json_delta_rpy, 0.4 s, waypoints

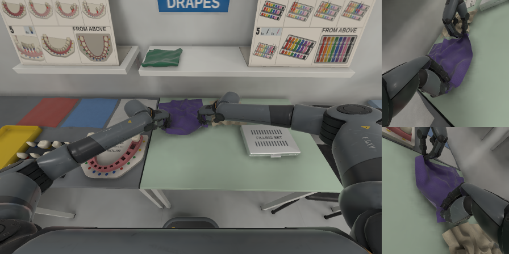R 624 -72 823, -1 0 -100, 60 80 -1, 0, tips 17 40 122, 24 56 124, 6 55 123, -14 43 56. L 586 139 832, -1 -1 -100, -79 61 0, 0, tips 17 -43 121, 24 -57 124, 6 -53 122, -14 -42 56. Base. Head 0 52. Camera 125 0 1421, 61 0 -79, 0 -100 0

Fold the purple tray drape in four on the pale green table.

{"right": {"position": {"x": 0.1, "y": -0.3, "z": -0.1}, "rotation": {"roll": 0.0, "pitch": 0.0, "yaw": -0.1}, "thumb": {"thumb_x": 1.0, "thumb_y": 9.8, "thumb_z": -3.3}, "index": {"index_x": 0.1, "index_y": -4.9, "index_z": -1.7}, "middle": {"middle_x": 0.0, "middle_y": -3.9, "middle_z": -2.2}, "ring": {"ring_x": 0.1, "ring_y": 0.0, "ring_z": -0.1}}, "left": {"position": {"x": 0.5, "y": 0.1, "z": -0.2}, "rotation": {"roll": -0.1, "pitch": 0.0, "yaw": -0.2}, "thumb": {"thumb_x": 1.2, "thumb_y": -6.5, "thumb_z": -2.4}, "index": {"index_x": 0.0, "index_y": 6.2, "index_z": -2.2}, "middle": {"middle_x": 0.0, "middle_y": 1.3, "middle_z": -0.7}, "ring": {"ring_x": 0.2, "ring_y": 0.4, "ring_z": 0.2}}, "base": {"forward": -2.2, "left": 0.0, "turn_left": 0.0}}
